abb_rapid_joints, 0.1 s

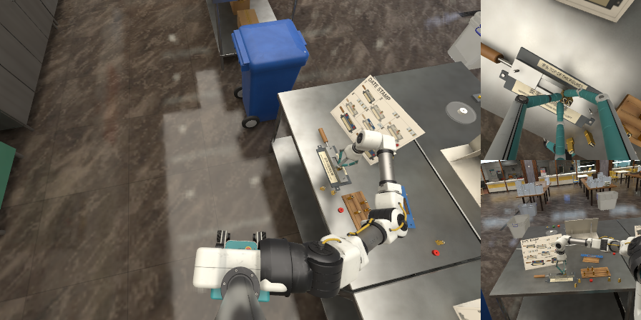R joints 35 57 -26 64 -120 88 -23, 539 -540 905, 3 0 -100, -97 -25 -3, 10, tips 0 -4 198, 14 6 199, -14 6 200. Torso joints 494. Base. Camera 37 -9 1997, 42 2 -91, 4 -100 -1
MoveAbsJ [35.0,56.9,-25.9,63.6,-119.5,87.8,-23.4], vmax, fine, tool0;
g_MoveTo 10.1;
Set_thumb [0.0,-4.1,198.3];
Set_index [13.6,6.0,199.4];
Set_middle [-14.0,6.3,199.6];
Set_torso [494.4];
Set_base [0.0,0.0,0.0];

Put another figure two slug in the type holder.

g_MoveTo 14.5;
Set_thumb [0.0,-7.1,198.3];
Set_index [15.6,7.4,199.5];
Set_middle [-15.9,7.3,199.6];
Set_base [0.0,-0.1,0.0];
